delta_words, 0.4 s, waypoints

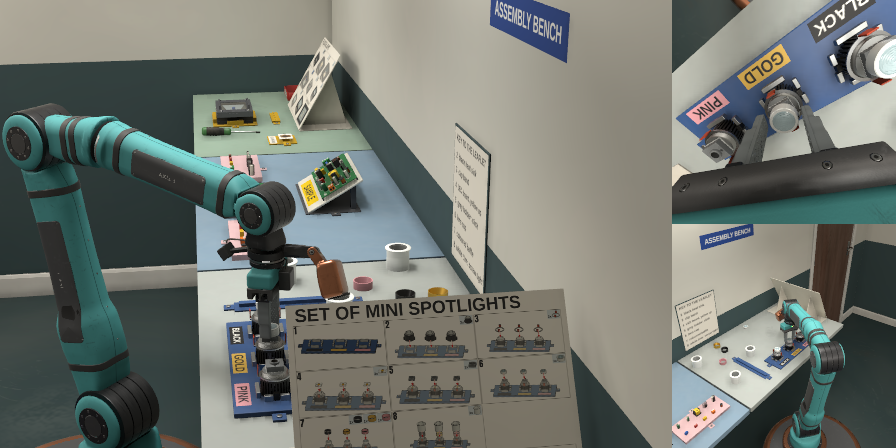R -128 776 1684, 0 100 0, 20 0 98, 44. Base. Camera 858, 0 33 95, 100 1 0

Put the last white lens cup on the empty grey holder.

R right 1 up 10 open 1 B500500500
